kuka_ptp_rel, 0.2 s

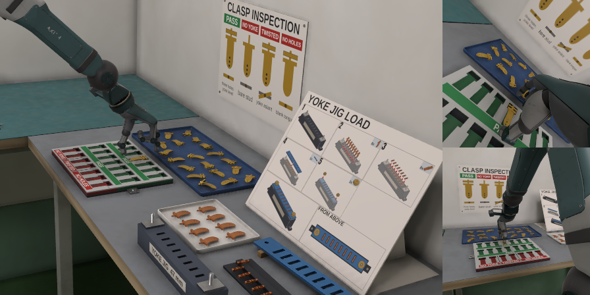R joints 67 19 114 12 0, 284 -488 38, -1 4 -100, 39 -92 -4, 51, tips 14 3 122, 15 94 124, 6 43 70. Torso joints 475. Base. Camera -1359 -509 672, 93 -11 -35, -10 -99 6

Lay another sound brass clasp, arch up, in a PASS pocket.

PTP_REL {A1 -3.18, A2 2.93, A3 -6.31, A4 5.00, A5 0.07}
GRIP(55.8)
SET_thumb({thumb_x 2.2, thumb_y 0.1, thumb_z 0.2})
SET_index({index_x 0.4, index_y 1.3, index_z 0.3})
SET_middle({middle_x 0.0, middle_y 0.0, middle_z 1.2})
